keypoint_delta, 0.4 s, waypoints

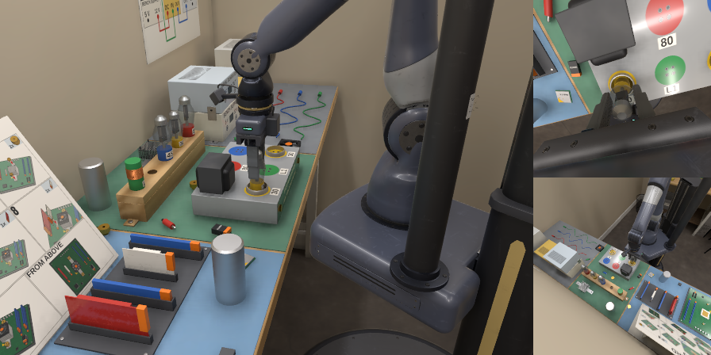R -26 412 800, 0 100 0, 22 0 97, 36. Base. Camera 517, -1 48 88, 100 2 0

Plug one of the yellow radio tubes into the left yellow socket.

R500498500497501486504501515 B500500500
